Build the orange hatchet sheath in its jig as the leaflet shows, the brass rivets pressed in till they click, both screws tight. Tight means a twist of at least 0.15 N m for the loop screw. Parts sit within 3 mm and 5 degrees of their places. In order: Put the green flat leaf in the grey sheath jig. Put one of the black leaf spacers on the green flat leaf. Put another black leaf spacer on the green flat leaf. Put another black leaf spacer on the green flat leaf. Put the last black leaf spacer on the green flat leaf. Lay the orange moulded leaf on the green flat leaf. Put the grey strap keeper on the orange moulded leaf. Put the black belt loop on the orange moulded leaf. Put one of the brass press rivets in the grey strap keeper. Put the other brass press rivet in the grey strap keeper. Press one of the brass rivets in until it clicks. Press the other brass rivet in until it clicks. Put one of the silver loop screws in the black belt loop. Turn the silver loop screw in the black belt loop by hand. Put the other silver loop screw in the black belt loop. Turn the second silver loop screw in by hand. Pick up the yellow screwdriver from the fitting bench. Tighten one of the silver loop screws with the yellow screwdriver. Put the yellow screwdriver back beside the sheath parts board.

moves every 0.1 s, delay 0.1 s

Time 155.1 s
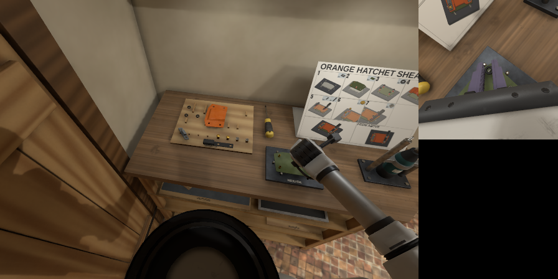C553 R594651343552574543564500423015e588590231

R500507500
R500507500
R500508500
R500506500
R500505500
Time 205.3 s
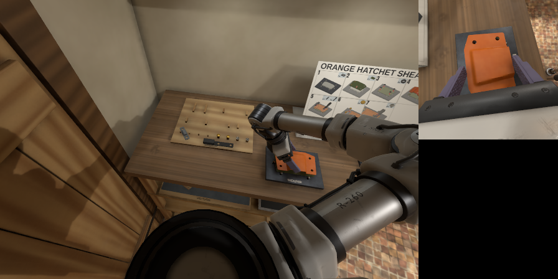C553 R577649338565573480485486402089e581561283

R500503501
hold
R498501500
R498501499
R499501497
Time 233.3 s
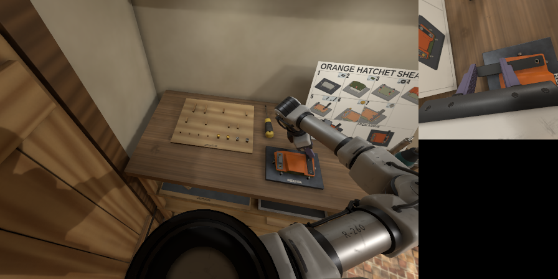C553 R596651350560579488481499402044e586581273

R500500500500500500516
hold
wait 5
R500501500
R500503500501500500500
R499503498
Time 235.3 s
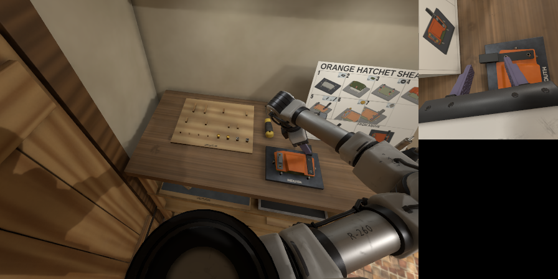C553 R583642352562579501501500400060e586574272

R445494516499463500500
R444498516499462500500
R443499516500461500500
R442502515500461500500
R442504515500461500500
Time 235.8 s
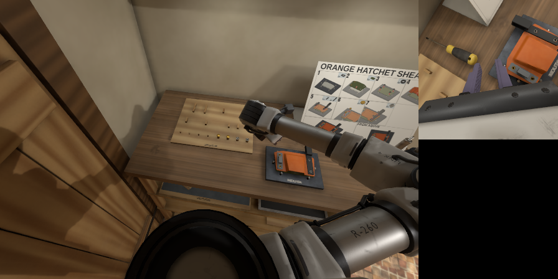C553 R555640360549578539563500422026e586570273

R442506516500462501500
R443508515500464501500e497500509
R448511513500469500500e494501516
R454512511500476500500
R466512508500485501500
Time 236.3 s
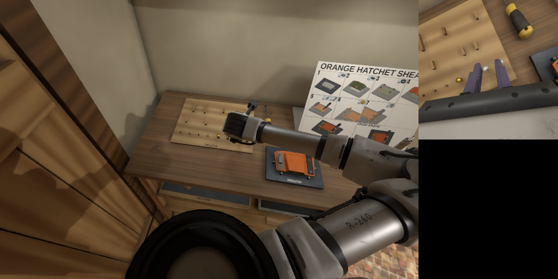C553 R526644367518578559596499473026e584571279

R478510506500492501500
R489507503
R496502501500499500500
R500500500
hold
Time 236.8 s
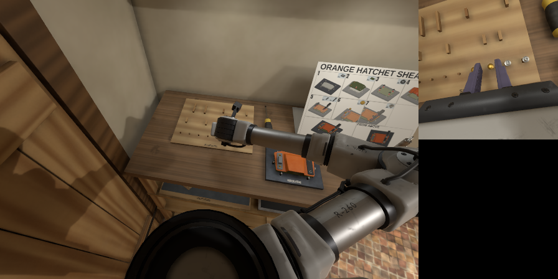C553 R518647369511579561599499483026e582574283

hold
R501504503
R502508506500499500500
R502513507
R502515506
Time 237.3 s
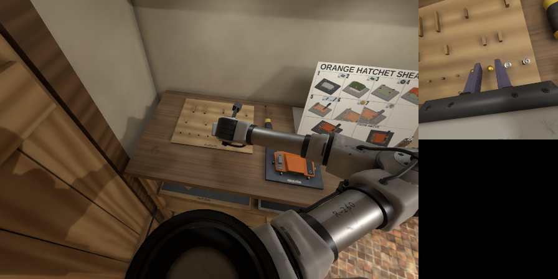C553 R519650371510579561599500484026e582576283

R501514503
R500511501e499504503
R500507500500500501500e500500502
hold
hold
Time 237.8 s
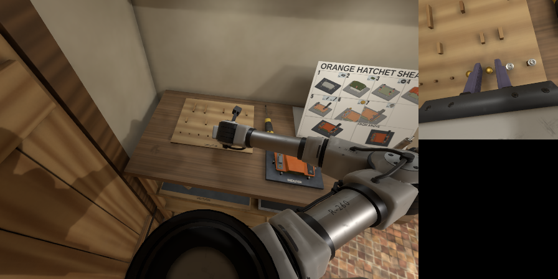C553 R519655372509579561599500484026e582577284

R500500500500500500474
hold
hold
hold
hold
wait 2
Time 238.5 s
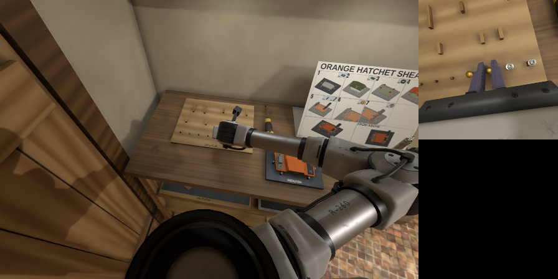C553 R519655372509579561599500484013e582577284

hold
R501492499
R503484498
R512477493500502500500
R523475486500505500500
R535477479500508500500
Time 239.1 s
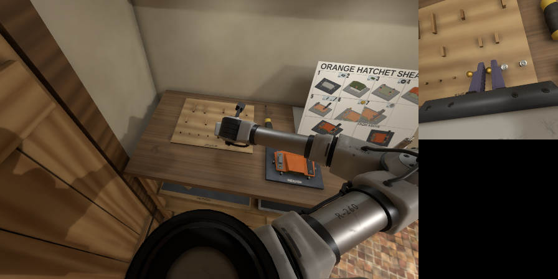C553 R524647369511579561598500481013e584571278

R542481474500511500500
R547487472500513500500e509484456
R548492471500513500500
R549497471499513500500
R548501471499513500500
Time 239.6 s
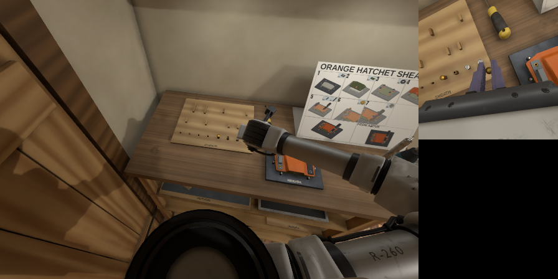C553 R547641355524579557592501461013e589565255

R544506474500511500500e500499464
R537510477500509499500
R527511484500506499500
R517511490
R508507495
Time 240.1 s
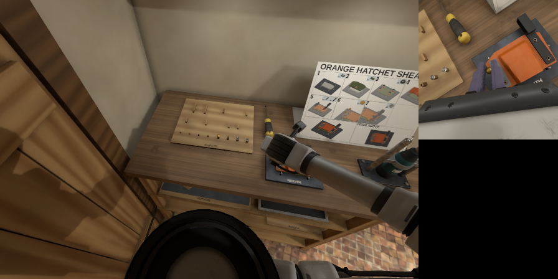C553 R564645345532579553586500449013e589566241

hold
hold
hold
R502501505
R505503509
R506506510
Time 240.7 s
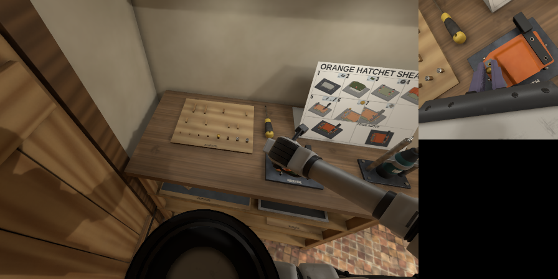C553 R565646346532579553586500449013e589567242

R505507507
R503506503
R501505501
R500505500
R499506500
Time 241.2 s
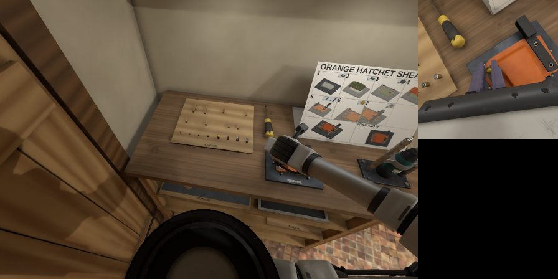C553 R567649348532579553586500449013e589570243

R499506500
R500505500
R501503500e500499501
hold
R500500500
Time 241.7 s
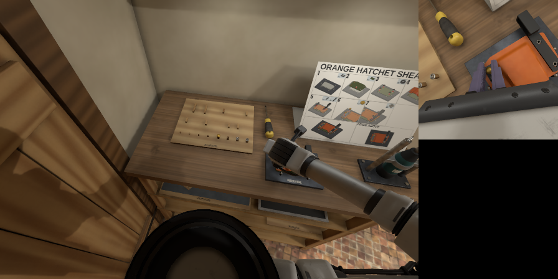C553 R567651348532579553586500449013e589571243

hold
R500500500500500500510
R500500500500500500508
hold
hold
hold
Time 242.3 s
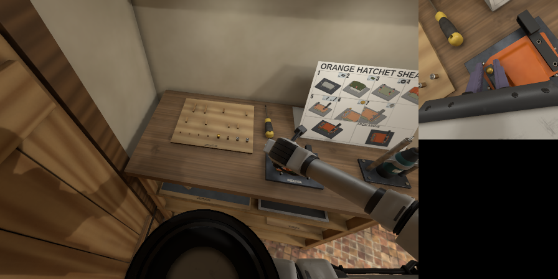C553 R567651348532579553586500449021e589570243

hold
R500499500
R499493501
R497486502
R488480509500498501500
R477479516499496501500
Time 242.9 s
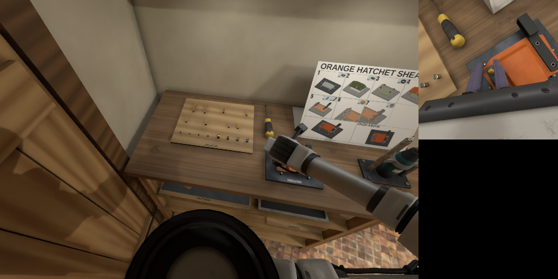C553 R566647349532579553586500449021e589567244

R465481522498494501500e498485532
R456486524497492501505e496487541
R451491524496490502500
R449495522496489502500
R448499521496489502500
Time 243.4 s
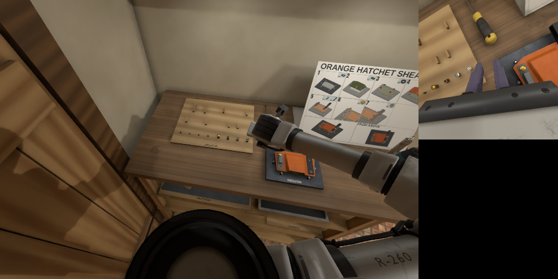C553 R546640360522582553592500461021e587563264

R448502520496489501500
R448506519497489501500e487503544
R449508517497490501500
R454511514497492501500
R460513510498493501500
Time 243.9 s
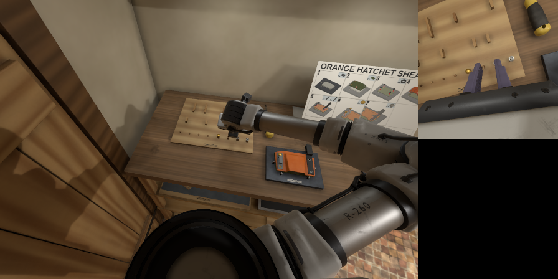C553 R519642369511586550598500479026e579565287

R471512506499496501500
R482509503499498500500
R492505501
R497502500
hold
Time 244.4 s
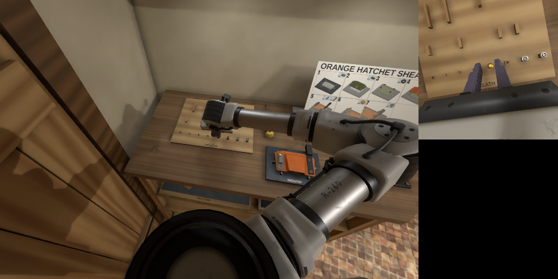C553 R508647371508587549599500484026e576569294

hold
R501505502
R502511504
R502515505
R501515504501500501500
R500513502e500507501
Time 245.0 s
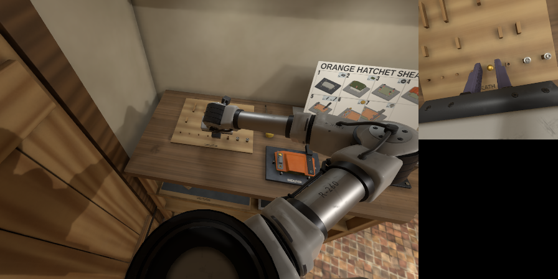C553 R509651372508587549599500484026e576573295

R501511500500500500500
hold
R500502500
hold
R500500500500500500474
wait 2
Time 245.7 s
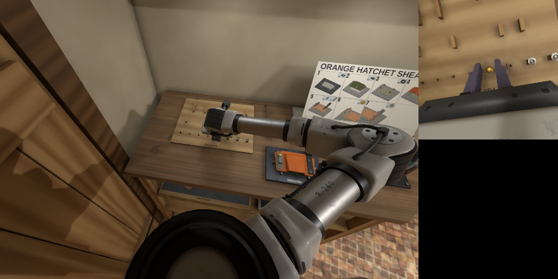C553 R509655373508587550599500484026e575574296

hold
hold
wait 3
R501493500
R504485498
R514478492
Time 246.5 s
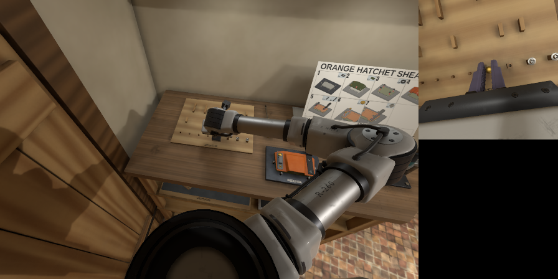C553 R509653373508587549599500484013e576572294

R525477485
R536479478
R543482474500501500500
R547487473e517480444
R548491472500501500500e512482444
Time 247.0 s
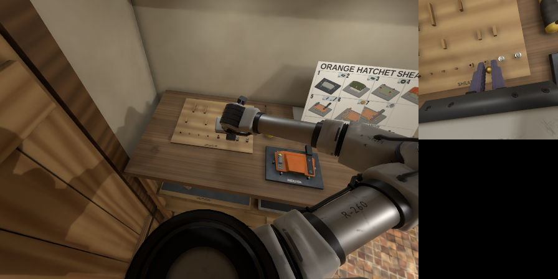C553 R525643363508586550599500483013e585562272

R548495472500501500500e508485445
R549497471500501500500
R549501471500502500500
R548504472
R543508474
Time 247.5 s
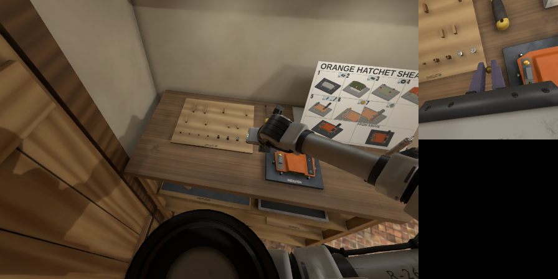C553 R550641349509586550598501481013e587557244

R538510478
R528511484
R518510490
R508506495
R503502498500501500500
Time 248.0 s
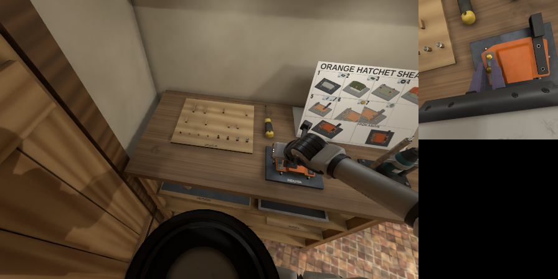C553 R565646341509586550598501481013e586557233

Re499497503
hold
hold
R498501495
R496503490
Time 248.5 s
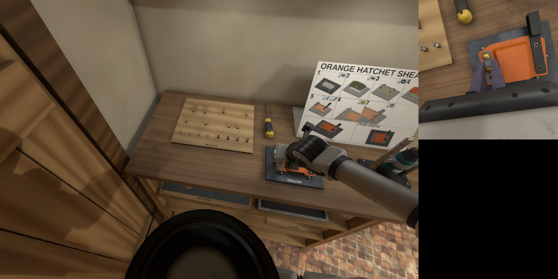C553 R566646340509586550598501481013e586556233

R495505489
R496506491
R498506495
R499506498
R499506500
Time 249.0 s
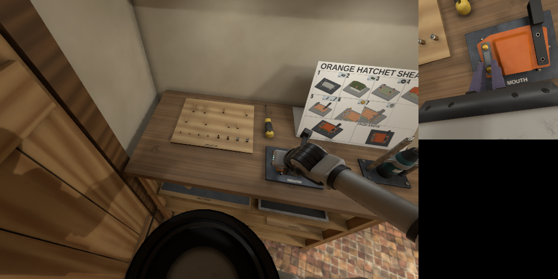C553 R564648336509586550598501480013e586559229

R500506500
R500505500
R500505500
hold
R500503500
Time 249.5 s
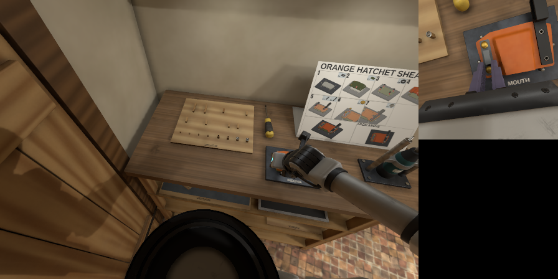C553 R564651336510586550598500480013e587561230

hold
hold
R500500500500500500500
hold
hold
hold
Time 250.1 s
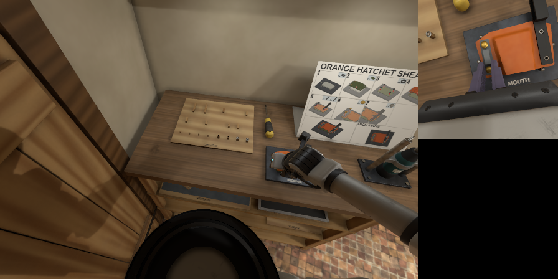C553 R564651336510586550598500480013e587561229

R500500501500500500510
R500500500500500500508
hold
R500500500
R500499500
R500496500
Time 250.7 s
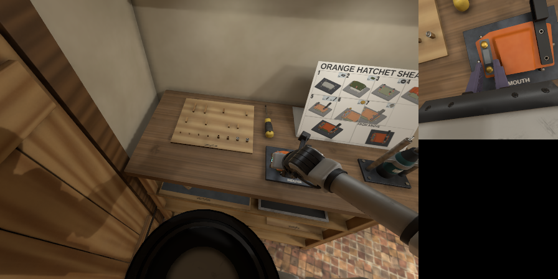C553 R564651336510586550598500480021e587561229

R500494500502500500500
R500495500504500499500
R500497500505500498500
R500498500506500498500
R499498500506500499500
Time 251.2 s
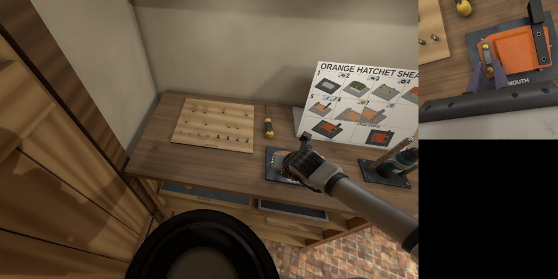C553 R564649336511582556598500480021e586564225

R499498499505500499500
R500498500504500499500
hold
hold
hold
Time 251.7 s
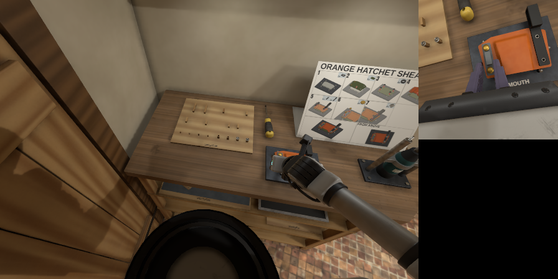C553 R564648336512579560598500480021e586568221

R500500500500499500479
hold
hold
hold
hold
hold
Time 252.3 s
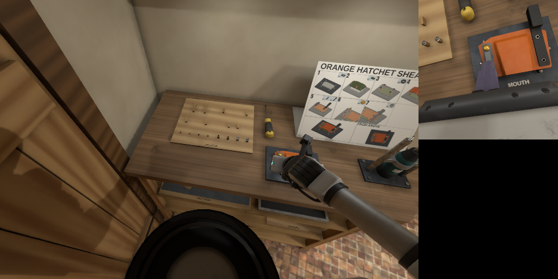C553 R564648336512579560598500481000e586568221

R500502500
R500506500
R500509500
R500509500e501506502
R500509499
R500510500
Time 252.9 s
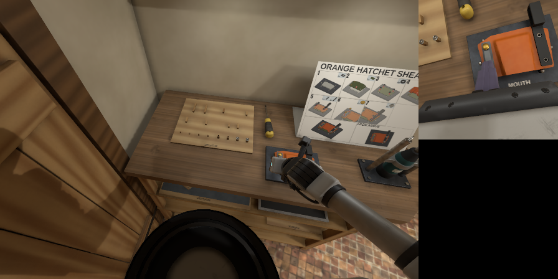C553 R564650336512578561598500481000e586570221

hold
R500506500
R500501501
R500493504
R502487510
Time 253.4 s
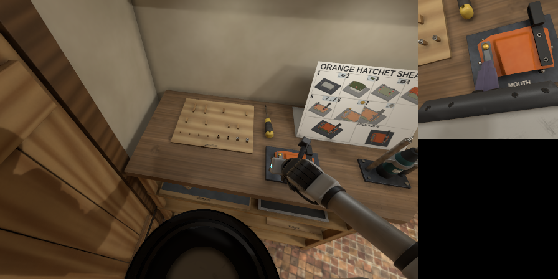C553 R564650336512579561598500481000e586569221

R505489521
R506497527e506497529
R505504527
R504507519
R502510509
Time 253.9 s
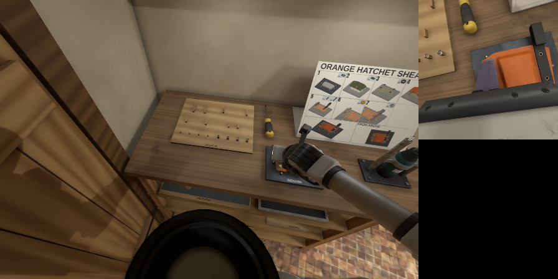C553 R566648347511579560598500481000e588568233

R500510503
R500509500
R500509499
R500510499
R500508500
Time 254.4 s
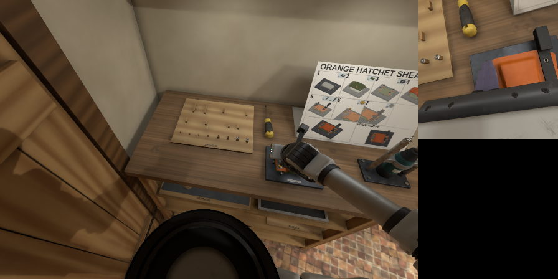C553 R566650349512578561598500481000e589572233

R500504500
R500498500
R500491500
R500487500e499484500
R500490499
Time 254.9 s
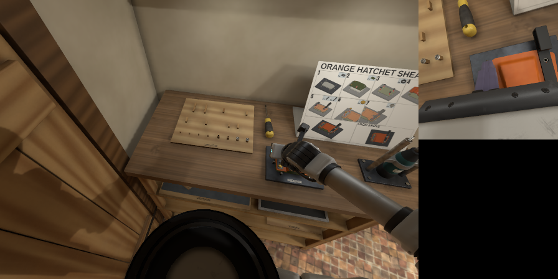C553 R566648348512579560598500481000e588568233

hold
hold
R496496503498497498513
R492491506495493495500
R487490510491486491500
